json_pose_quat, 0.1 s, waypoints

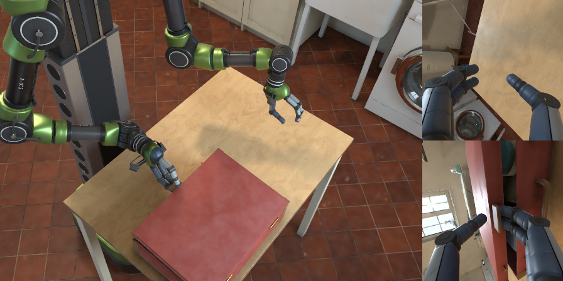R 406 -120 143, 90 -12 -42, -42 1 -91, 18, tips 0 -18 145, 12 18 147, -12 17 146. L 521 371 117, 65 0 -76, -74 -25 -63, 45, tips 0 32 146, 12 -30 147, -12 -30 147. Base. Camera 926 -664 1323, -36 50 -79, 77 63 5
{"right": {"position": [0.406, -0.120, 0.143], "rotation": [0.346, -0.569, 0.621, -0.414], "gripper": 0.018, "thumb": [0.000, -0.018, 0.145], "index": [0.012, 0.018, 0.147], "middle": [-0.012, 0.017, 0.146]}, "left": {"position": [0.521, 0.371, 0.117], "rotation": [0.211, -0.742, 0.575, -0.273], "gripper": 0.045, "thumb": [0.000, 0.032, 0.146], "index": [0.012, -0.030, 0.147], "middle": [-0.012, -0.030, 0.147]}, "base": [0.000, 0.000, 0.000]}

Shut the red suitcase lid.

{"right": {"position": [0.403, -0.120, 0.122], "rotation": [0.357, -0.561, 0.610, -0.430], "thumb": [0.000, -0.018, 0.146], "index": [0.012, 0.016, 0.146], "middle": [-0.012, 0.016, 0.147]}, "left": {"rotation": [0.211, -0.742, 0.575, -0.272], "thumb": [0.000, 0.031, 0.146], "middle": [-0.012, -0.029, 0.147]}}
